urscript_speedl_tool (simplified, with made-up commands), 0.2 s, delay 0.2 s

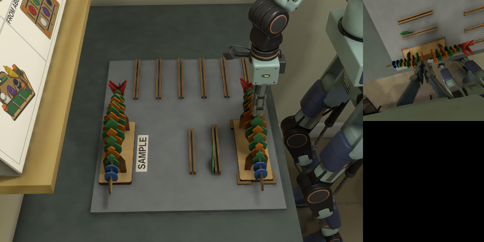R 188 906 921, 2 100 1, -1 -1 100, 3. Base. Camera 1097, -1 72 70, 100 1 0

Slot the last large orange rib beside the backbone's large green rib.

speedl(in_tool([0.000, 0.000, 0.023, 0.00, 0.00, 0.00]), a=5)
rq_move(255)
set_base([0.000, 0.000, 0.00])
